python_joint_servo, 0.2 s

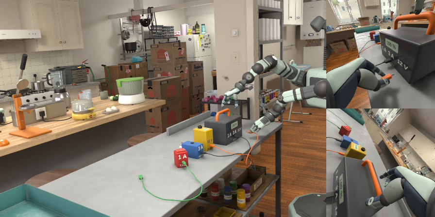R joints 121 0 51 56 58 -3 -11, 694 -86 191, 16 2 -99, 94 -31 14, 43, tips 12 1 104, 13 77 106, 5 37 62, -9 34 56. L joints 96 18 72 95 48 44 24, 602 -4 47, 34 -56 -76, -85 -53 0, 2, tips 14 -29 104, 13 -48 105, 5 -37 53, -8 -36 46. Torso joints 690. Base. Camera 1584 1510 573, -29 -94 -20, -95 31 -7
right.servo_j([2.105, -0.002, 0.892, 0.986, 1.019, -0.055, -0.189])
right.gripper.move(0.043)
right.move_thumb(0.012, 0.001, 0.104)
right.move_index(0.013, 0.077, 0.106)
right.move_middle(0.005, 0.037, 0.062)
right.move_ring(-0.009, 0.034, 0.056)
left.servo_j([1.671, 0.313, 1.251, 1.663, 0.842, 0.771, 0.414])
left.gripper.move(0.002)
left.move_thumb(0.014, -0.029, 0.104)
left.move_index(0.013, -0.048, 0.105)
left.move_middle(0.005, -0.037, 0.053)
left.move_ring(-0.008, -0.036, 0.046)
torso.move(0.690)
base.move(0.000, 0.000, 0.000)

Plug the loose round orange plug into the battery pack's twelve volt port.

right.servo_j([2.079, -0.029, 0.880, 0.943, 1.009, -0.056, -0.190])
left.servo_j([1.660, 0.290, 1.247, 1.634, 0.836, 0.772, 0.413])
left.gripper.move(0.000)
left.move_thumb(0.014, -0.036, 0.102)
left.move_index(0.014, -0.041, 0.102)
left.move_middle(0.005, -0.038, 0.053)
